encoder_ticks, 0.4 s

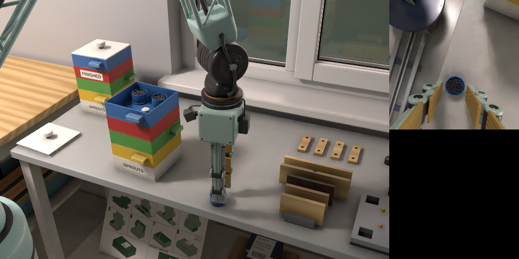R joints 42 33 130 0 17 37, 454 -380 54, 0 0 -100, 98 19 0, 50. Torso joints 37. Base. Camera -321 -714 739, 76 39 -52, 44 -90 -3
2525,2419,3530,2051,2244,2470,50,37,0,0,2048

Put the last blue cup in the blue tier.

2525,2433,3532,2051,2226,2471,50,37,0,0,2048
